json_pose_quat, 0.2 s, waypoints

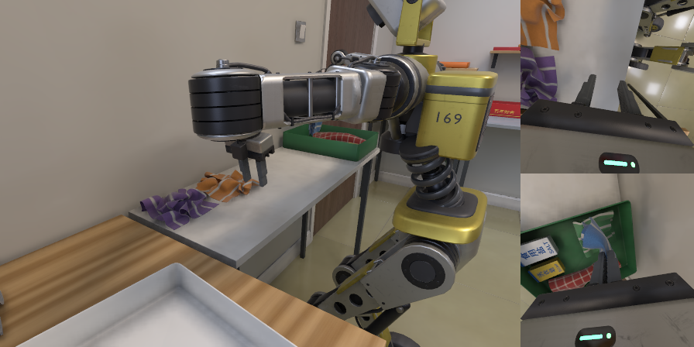R 498 -469 203, 36 1 -93, 93 2 36, 4. L 303 230 123, 0 -24 -97, -100 1 0, 40. Base. Camera -150 805 413, 57 -75 -35, -79 -61 1
{"right": {"position": [0.498, -0.469, 0.203], "rotation": [0.129, 0.688, 0.702, 0.131], "gripper": 0.004}, "left": {"position": [0.303, 0.230, 0.123], "rotation": [0.086, 0.700, -0.704, 0.087], "gripper": 0.040}, "base": [0.000, 0.000, 0.000]}

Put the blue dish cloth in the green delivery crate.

{"right": {"position": [0.507, -0.480, 0.190], "rotation": [0.137, 0.682, 0.705, 0.139], "gripper": 0.006}}
